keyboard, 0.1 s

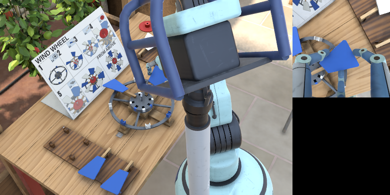R 35 1067 1062, -28 94 20, 96 29 -3, 69, tips 0 -43 146, 36 20 146, -38 21 146. Base. Camera 1157, -2 75 66, 100 2 0

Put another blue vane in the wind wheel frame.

> f1 s1 x14
